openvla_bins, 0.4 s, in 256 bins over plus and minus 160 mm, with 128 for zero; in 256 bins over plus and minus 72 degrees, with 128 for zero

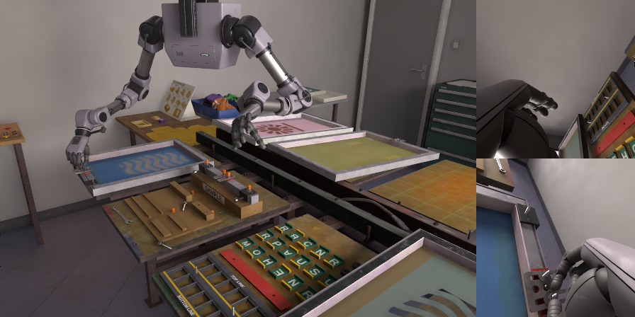R -677 40 1623, 0 93 37, -16 37 -92, 3, tips 15 33 108, 22 59 109, 5 43 74, -11 40 66, -27 38 59. L 38 -42 1164, 30 91 -30, 71 0 70, 96, tips 15 12 123, 26 -105 124, 5 -106 125, -16 -106 122, -40 -102 103. Base. Camera 668, 0 -93 -36

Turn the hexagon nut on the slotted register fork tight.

128 128 128 128 150 137 1 128 126 128 128 127 128 128 128 128 128 128 128 128 128 128 128 128 128 128 128 128 255 128 128 128 128 128 128 128 128 128 128 128 128 128 128 128 128 128 128
